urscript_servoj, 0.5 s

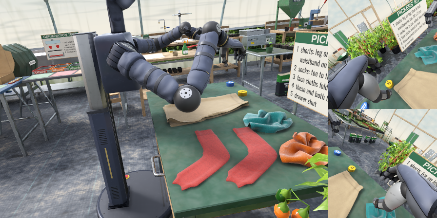R joints 55 42 -29 117 58 -79 30, 560 -151 1113, 22 27 -94, 88 36 31, 50, tips 15 14 124, 22 80 125, 4 79 125, -12 80 122, -28 82 109. L joints 77 57 -60 117 67 -60 41, 560 151 1113, 22 -28 -94, -88 36 -31, 50, tips 15 -14 124, 21 -79 125, 4 -80 125, -13 -80 122, -28 -82 109. Torso joints 688. Base. Camera 151 -1133 1317, 7 92 -38, 99 -11 -9
servoj([0.9551, 0.7313, -0.5009, 2.0376, 1.0157, -1.3873, 0.5226]) # right
rq_move(122) # right
set_thumb([0.015, 0.014, 0.124]) # right
set_index([0.022, 0.080, 0.125]) # right
set_middle([0.004, 0.079, 0.125]) # right
set_ring([-0.012, 0.080, 0.122]) # right
set_little([-0.028, 0.082, 0.109]) # right
servoj([1.3402, 0.9956, -1.0478, 2.0380, 1.1658, -1.0392, 0.7094]) # left
rq_move(122) # left
set_thumb([0.015, -0.014, 0.124]) # left
set_index([0.021, -0.079, 0.125]) # left
set_middle([0.004, -0.080, 0.125]) # left
set_ring([-0.013, -0.080, 0.122]) # left
set_little([-0.028, -0.082, 0.109]) # left
set_torso([0.688])
set_base([0.000, 0.000, 0.0000])

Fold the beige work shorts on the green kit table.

servoj([0.9730, 0.6475, -0.5742, 1.9090, 0.9654, -1.3630, 0.4883]) # right
rq_move(106) # right
set_thumb([0.015, 0.011, 0.124]) # right
set_index([0.021, 0.083, 0.125]) # right
set_middle([0.004, 0.082, 0.125]) # right
set_ring([-0.012, 0.083, 0.122]) # right
set_little([-0.028, 0.085, 0.109]) # right
servoj([1.3273, 0.8879, -1.0875, 1.8857, 1.1645, -1.0352, 0.6385]) # left
rq_move(106) # left
set_thumb([0.015, -0.011, 0.124]) # left
set_index([0.021, -0.082, 0.125]) # left
set_middle([0.004, -0.083, 0.125]) # left
set_ring([-0.013, -0.083, 0.122]) # left
set_little([-0.028, -0.085, 0.109]) # left
set_base([0.000, 0.000, 0.0005])
